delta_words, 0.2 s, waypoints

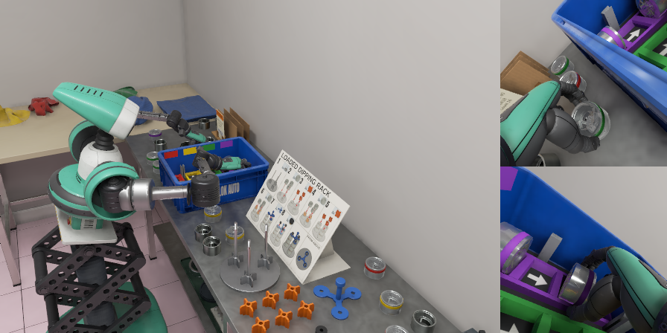R -30 1009 1729, 38 90 21, 84 -43 32, 68, tips 15 3 124, 24 87 125, 7 85 125, -10 42 56, -22 42 51. L -224 1020 1928, 0 100 0, -96 0 -28, 60, tips 15 -8 125, 24 -83 126, 6 -84 125, -10 -40 63, -21 -39 57. Base. Camera 1059, 1 49 87, 100 -1 0

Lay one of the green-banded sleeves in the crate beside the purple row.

R left 1 up 8 tipaway 0 open 3t500500500i500499500m500506500r500500500l500500500 L right 1 up 8 close 15t501482499i499510499m500510498r500500498l501500498 B500500500
